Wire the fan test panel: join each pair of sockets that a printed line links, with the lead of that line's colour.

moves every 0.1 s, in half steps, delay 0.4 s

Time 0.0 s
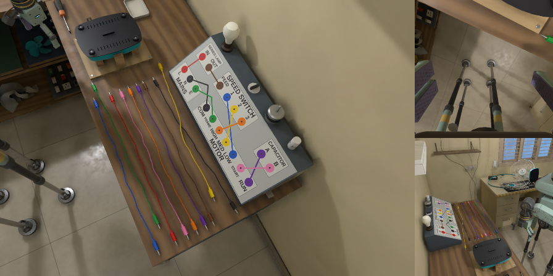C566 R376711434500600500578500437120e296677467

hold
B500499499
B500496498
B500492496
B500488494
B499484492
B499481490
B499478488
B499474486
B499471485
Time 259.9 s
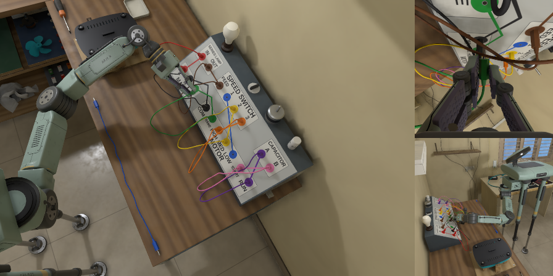C566 R506719392572545448568442545013e394722373

hold
hold
hold
hold
hold
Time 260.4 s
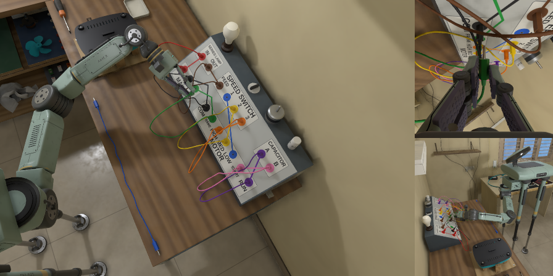C566 R505715388572545448568442545013e391721372

hold
hold
hold
hold
hold
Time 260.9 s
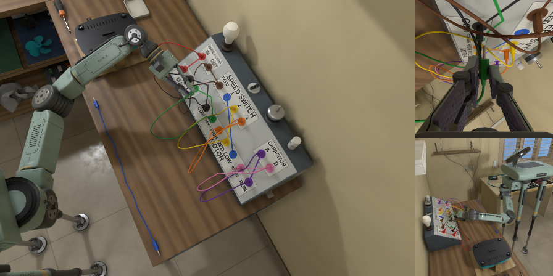C566 R505715388572545447568443545013e392721372

R506510503
R513520506
R517526510
R517528512
R512528520
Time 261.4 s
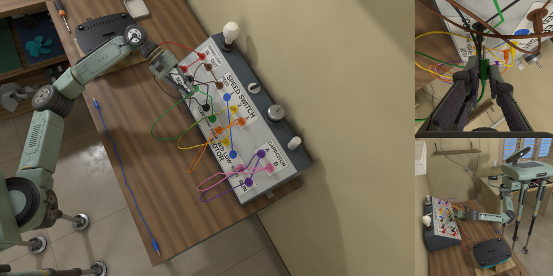C566 R505715388572545447568442545013e392721372

R505528527
R498524532
R497518530
R496508518
hold
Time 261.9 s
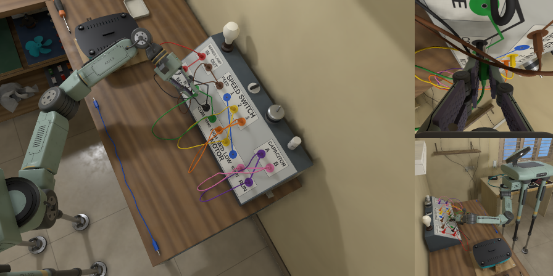C566 R508722392572545447568443545013e396723372

R500500500
hold
hold
hold
hold
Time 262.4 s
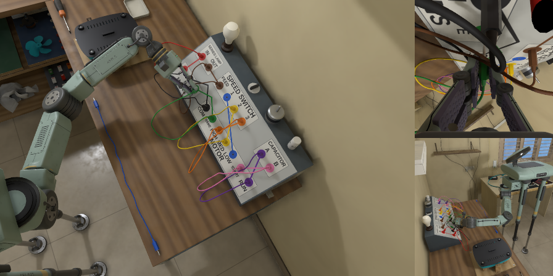C566 R508725397572545447568443545013e398724372

R497502508
R496506516e502492500
R496506518
R496506514
R497504510
R499504508
R501506506
R502506504
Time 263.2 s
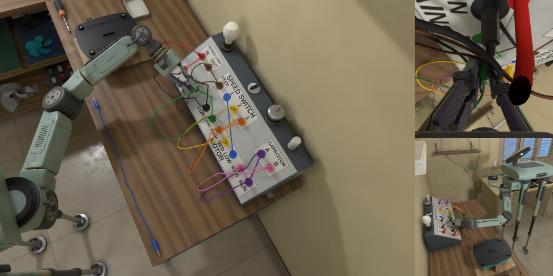C566 R507726399572545447568443545013e399723373

R502506504
hold
hold
R500502502
hold
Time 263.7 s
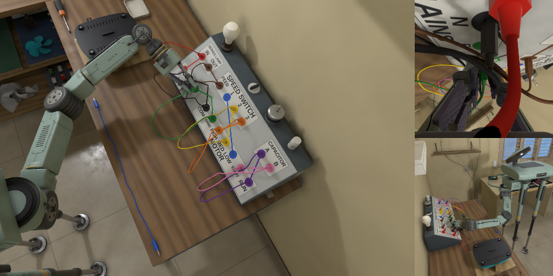C566 R507727401572545447568443545013e400723373

hold
R499502506
R497504510
R494504513
R494506515
R494508515
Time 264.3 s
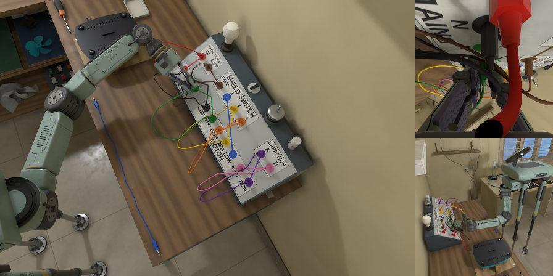C566 R507728401572545447568442545013e400723372

R496508514504496502500
R499506510513488510500
R501506506522480517500
R502502500528476519500
R500502500526478517510e454464501
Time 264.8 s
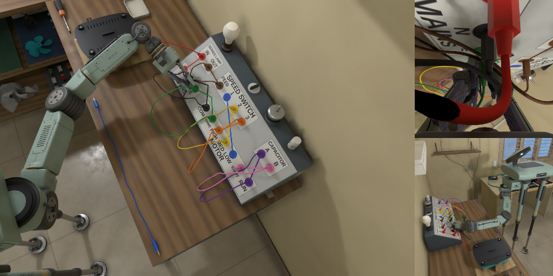C566 R506728404572544447568442545013e401723372

R500502502517486510505
hold
hold
R498498498502500502500
R495490493511492507500
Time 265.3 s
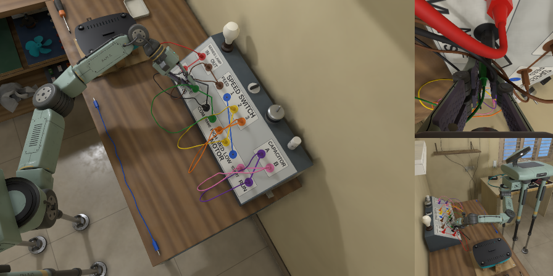C566 R506728405573561468568442545014e392718373

R491480489519484512500
R491482491515486510500
R495492495
hold
R500498500
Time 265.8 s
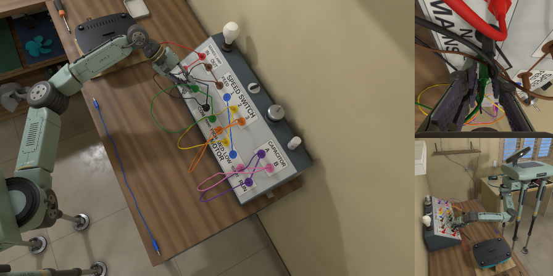C566 R505728404572565475568442545018e389715373

R500498500500500500491
R500500500500500500491
R500500500500500500491
R500500500500500500493
hold
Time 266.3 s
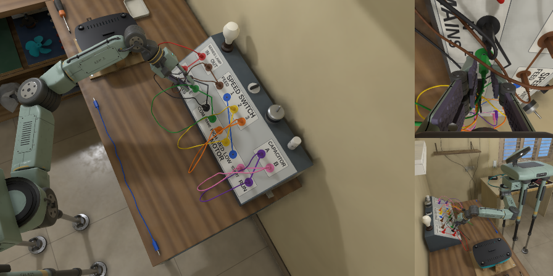C566 R504725403570570483568442545018e385711372

hold
hold
hold
hold
hold
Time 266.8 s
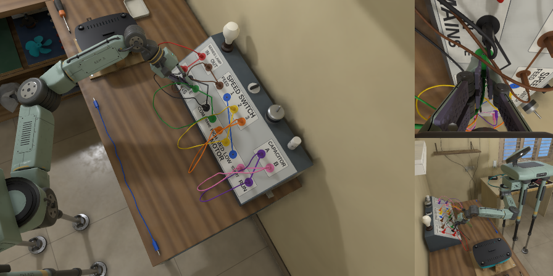C566 R504725403570570484568442545006e385710372

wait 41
R504504502
R506510503
R507516505
R509518505
R509520505
R511522505
R511522505
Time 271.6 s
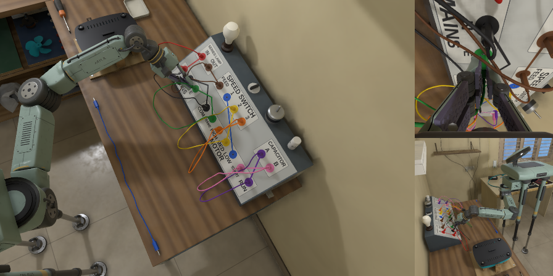C566 R504725403570569483568442545006e386711372

R511524505
hold
hold
R509522505
hold
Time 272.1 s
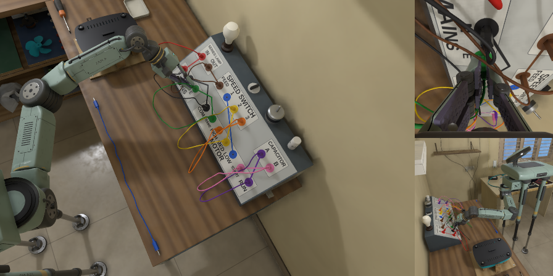C566 R505726404571569483568442545006e387712372

R509524507
R511526509
R509528507
R509528505
R512526503502498504500
R514522502
R514516504
R511516507
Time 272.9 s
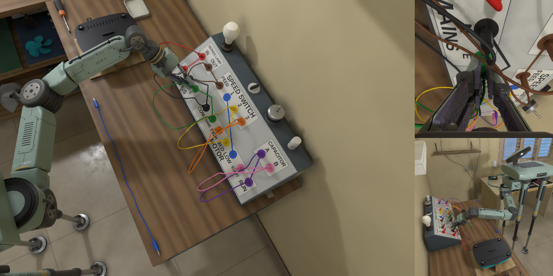C566 R505726404571568482568442545006e387713372

R509518505
hold
hold
R506512501
R502506500
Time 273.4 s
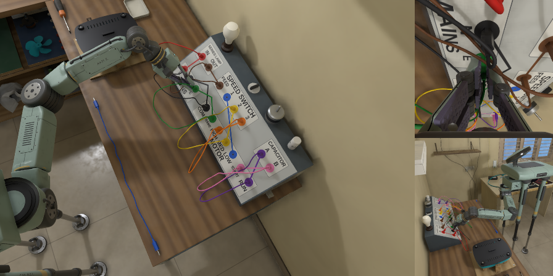C566 R505727404570569482568442545006e388712372

R500504498e496490500
R498500498e496490500
Re498494500
hold
hold
R498500500500500500511
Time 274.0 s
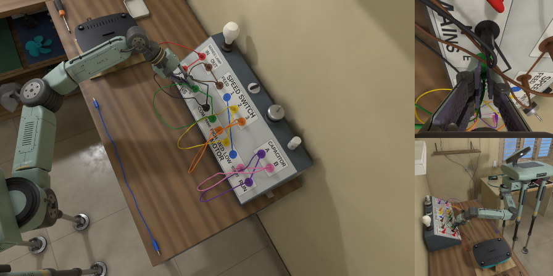C566 R505727404570569483568442545006e387712372

hold
hold
hold
R498498500
R483480504
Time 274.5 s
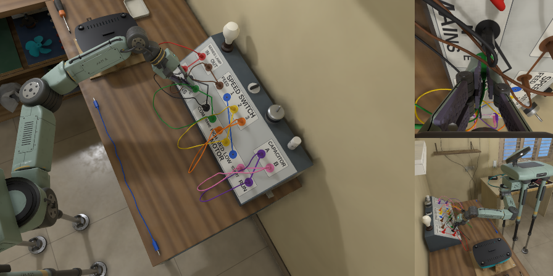C566 R505727404570570484568442545009e386711372

R467458508
R453430509
R445412508502500502503e475450491
R431404504503500510500e475430487
R420414495508498521500e476420483
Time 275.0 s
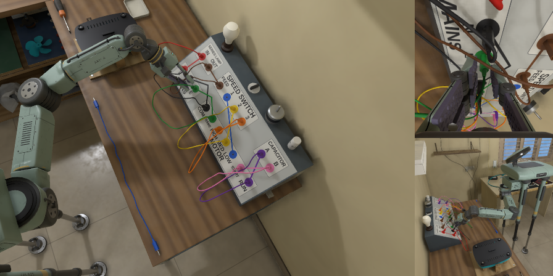C566 R503724404570570484568442545017e386710372

R405448485514496536500e463416473
R390484475518494548500e454418466
R380512472520492553500e442430459
R373526471520492553500e439442457
R371536471518494548500e435454454
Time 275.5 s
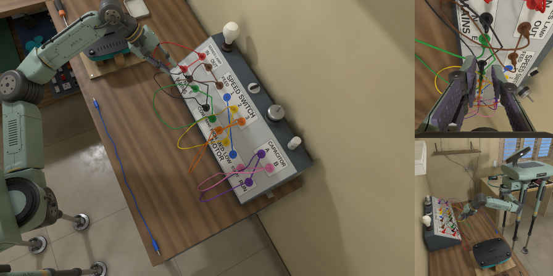C566 R484703405562577488573448544020e379696369

R375542469517494544500e437470456
R375550469517494544500e439500467
R380554472515494540500
R388558475514494536500
R400560476512494532500
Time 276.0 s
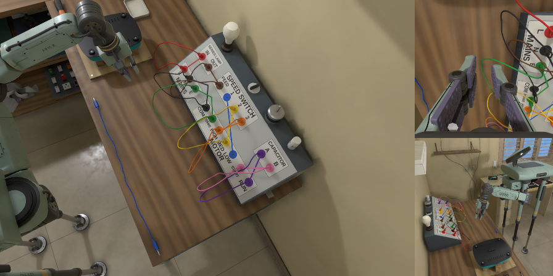C566 R452707397523597507587476542020e363679358

R423564483508498521500e453510468
R447566488e459520475
R467564492500500504500
R484556496
R496534500
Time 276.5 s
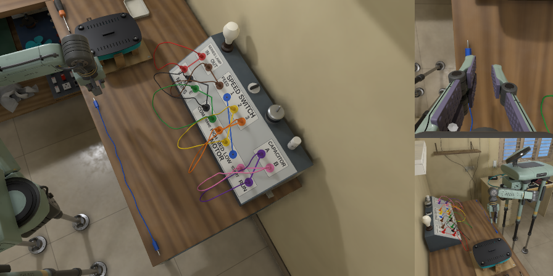C566 R423721390491597521589498546020e346680348

hold
hold
hold
R500518500
R500536500
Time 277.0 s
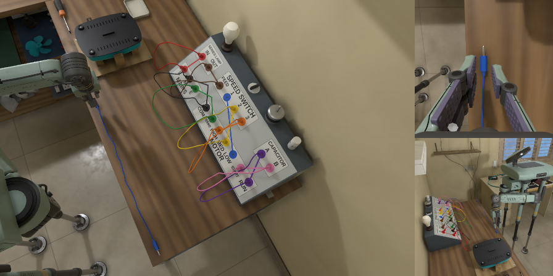C566 R417734389489597522589500545020e339685345

R500542500
R500540500
R500536498e496512502
R500532498e496508500
R500524500500498500500
R500516502
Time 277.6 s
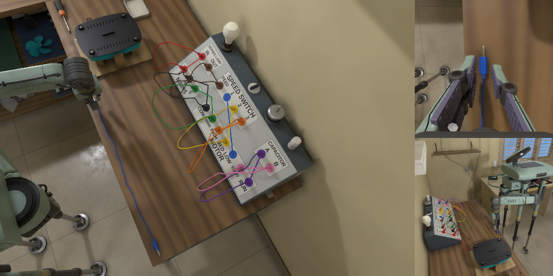C566 R417739389489597522589500545020e339688346

R500508500
hold
R500502500500500500488
hold
hold
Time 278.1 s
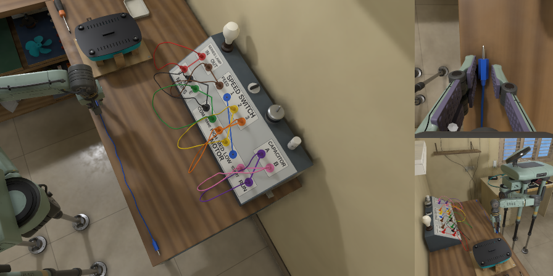C566 R417748389489597522589500546020e339691347

hold
hold
hold
hold
hold
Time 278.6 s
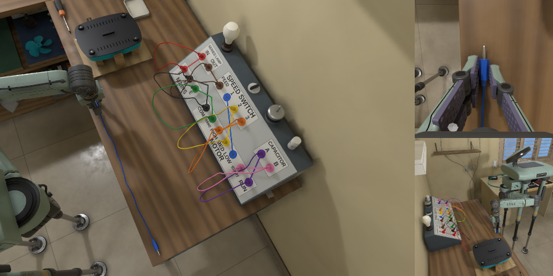C566 R417748389488597521589500546014e339691347

R502474498
R507442495
R522414484e518456500
R542406469498500498500e532448506
R566410451493502493500e543452515
R584422437487504486500e548466522
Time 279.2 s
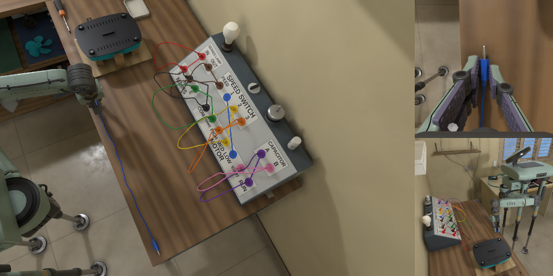C566 R417746389489597522589500546013e339691346

R595434429484506482500e551478526
R604440424480508478500e555484529
R608446424478508477500e557488531
R608452424479506475500e561494533
R611458426479506473500e563498532
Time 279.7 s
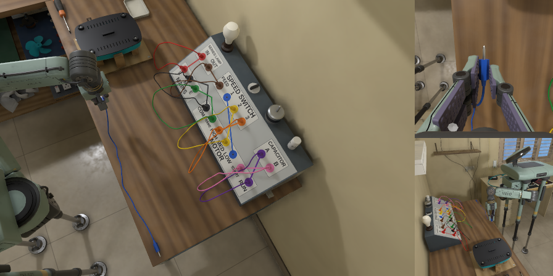C566 R433722377496599516589497545013e347679349

R613460429479508473500e566506534
R617462433477508473500e583534548
R620466438477506471500
R624472440477506471500
R626474440479508469500
